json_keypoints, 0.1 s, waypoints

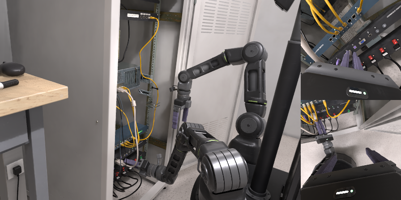R 427 -299 580, 0 0 -100, 0 -100 0, 110. L 626 -110 341, 99 6 -9, -4 -59 -81, 13. Camera -51 819 1111, 49 -81 -33, -84 -54 8
{"right": {"points": [427.6, -299.2, 699.9, 427.4, -234.0, 580.0, 427.4, -364.0, 579.9]}, "left": {"points": [506.6, -117.3, 351.7, 625.4, -120.2, 328.0, 626.6, -100.7, 354.6]}}

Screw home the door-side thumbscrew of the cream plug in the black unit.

{"right": {"points": [427.6, -299.8, 699.8, 427.5, -234.7, 579.9, 427.4, -364.7, 579.8]}, "left": {"points": [505.8, -117.7, 351.8, 624.7, -116.5, 333.3, 625.5, -104.9, 349.6]}}
